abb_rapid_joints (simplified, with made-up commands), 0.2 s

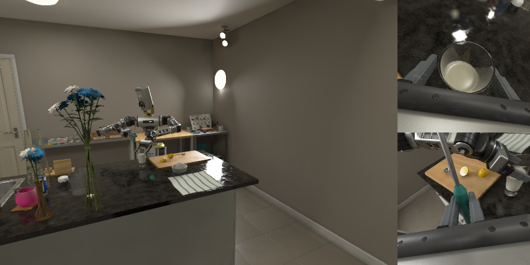R joints 51 60 -47 121 -73 43 -30, 430 -84 218, 29 88 -37, 95 -31 0, 19. L joints 82 20 -89 73 -130 38 41, 671 8 126, 72 -40 -57, -48 -88 0, 96. Torso joints 467. Base. Camera 2428 346 608, -98 8 -18, 9 100 -1
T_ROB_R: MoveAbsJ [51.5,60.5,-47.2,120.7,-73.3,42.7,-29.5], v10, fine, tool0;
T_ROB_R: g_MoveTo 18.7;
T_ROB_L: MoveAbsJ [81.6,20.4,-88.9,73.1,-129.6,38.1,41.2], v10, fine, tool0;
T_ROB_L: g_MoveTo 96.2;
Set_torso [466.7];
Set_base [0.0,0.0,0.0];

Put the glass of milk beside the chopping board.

T_ROB_R: g_MoveTo 0.0;
T_ROB_L: MoveAbsJ [81.5,20.3,-88.9,73.0,-129.7,38.1,41.3], v10, fine, tool0;
Set_base [-0.1,0.0,0.0];
